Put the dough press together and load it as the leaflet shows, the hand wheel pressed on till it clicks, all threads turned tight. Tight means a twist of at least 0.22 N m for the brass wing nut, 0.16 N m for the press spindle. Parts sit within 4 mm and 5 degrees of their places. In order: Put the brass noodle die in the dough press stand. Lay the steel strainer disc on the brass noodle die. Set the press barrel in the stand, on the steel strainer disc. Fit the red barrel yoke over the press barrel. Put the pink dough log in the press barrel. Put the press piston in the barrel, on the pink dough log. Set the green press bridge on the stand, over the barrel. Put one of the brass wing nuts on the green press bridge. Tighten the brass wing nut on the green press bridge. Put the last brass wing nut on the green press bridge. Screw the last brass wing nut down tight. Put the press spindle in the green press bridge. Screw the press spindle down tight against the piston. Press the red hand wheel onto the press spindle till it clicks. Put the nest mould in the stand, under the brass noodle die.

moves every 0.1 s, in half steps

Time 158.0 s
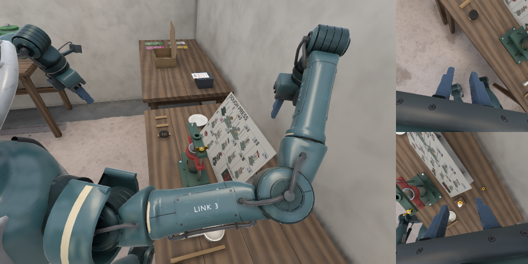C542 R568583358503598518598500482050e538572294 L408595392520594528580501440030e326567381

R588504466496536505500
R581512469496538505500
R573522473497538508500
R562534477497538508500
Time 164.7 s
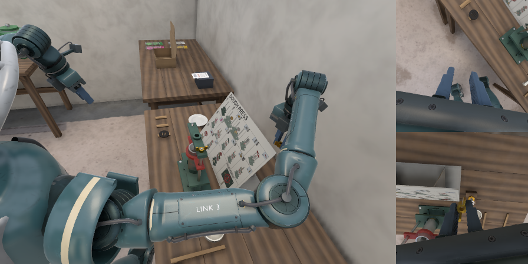C542 R569610358501600500553499415016e539580294 L408595392520594528580501440030e326567381

R400492553500486500500
R400498553502486501500
R401500555500486503500
R401500555500486503500e491476536
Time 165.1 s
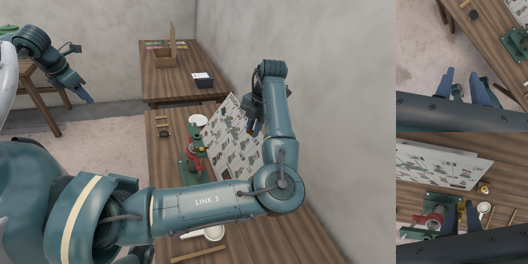C542 R548609369501600500562499421016e538578299 L408595392520594528580501440030e326567381

R399500554500486500500
R400500553500488500500
R400502553502488501500
R402502554502486501500
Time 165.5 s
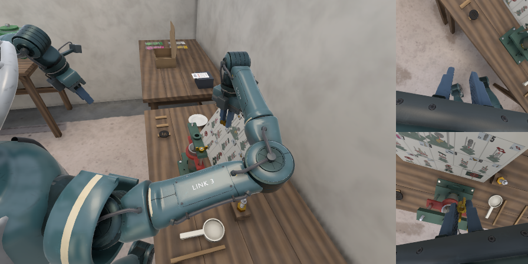C542 R527609381501600500569499427016e536573309 L408595392520594528580501440030e326567381

R400498553500486500500
R402500554499486502500e467472563
R407500550500488503500
R420502543502490501500
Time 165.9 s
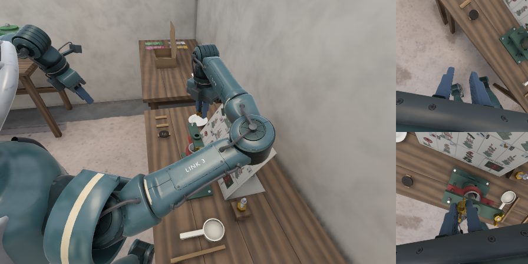C542 R506609392500600500576500434016e529568322 L408595392520594528580501440030e326567381

R447512527
R476520512500496500500
R495516504
hold
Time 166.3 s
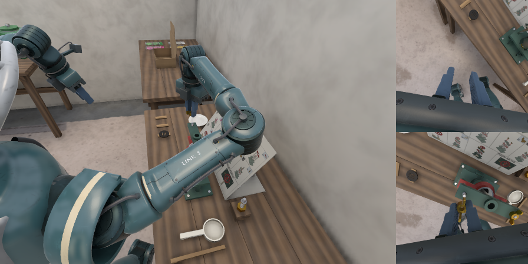C542 R499612396500600500578499437016e527568327 L408595392520594528580501440030e326567381

hold
hold
R491494486
R482488474
